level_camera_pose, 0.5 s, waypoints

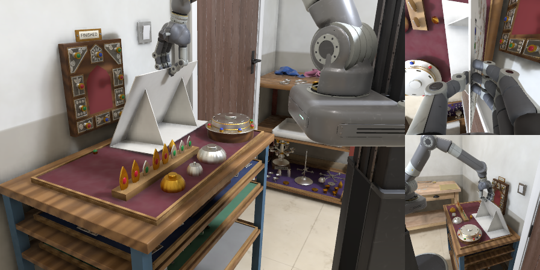R -124 211 1321, -22 97 13, -84 -26 47, 0, tips 0 -13 175, 30 8 177, 0 9 178, -30 10 177. Base. Camera 486, 0 34 94, 100 0 0
R469553580478597513416474547000t500500500i500500500m500500500r500500500 B500500500

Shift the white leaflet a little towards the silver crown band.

R470555579478597513416474547000t500506498i500496499m500497499r500497499
